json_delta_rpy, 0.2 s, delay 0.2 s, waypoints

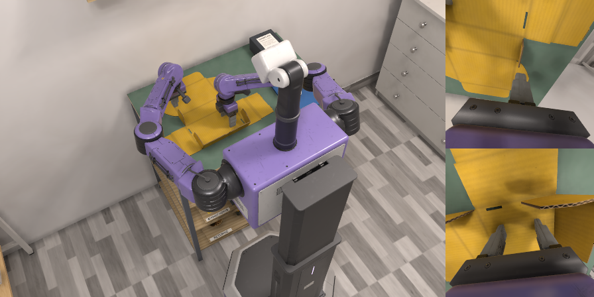R 522 -74 15, 0 0 -100, -100 0 0, 60. L 655 101 100, 19 -2 -98, 0 100 -2, 0. Base. Camera -556 495 1475, 53 -26 -81, -51 -86 -6

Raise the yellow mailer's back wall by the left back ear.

{"right": {"position": {"x": 0.0, "y": 0.0, "z": -15.8}, "rotation": {"roll": 0.2, "pitch": -0.1, "yaw": -0.4}}, "left": {"position": {"x": 22.3, "y": -1.7, "z": -50.0}, "rotation": {"roll": 0.9, "pitch": -12.9, "yaw": 0.2}}, "base": {"forward": -0.1, "left": 0.0, "turn_left": 0.0}}
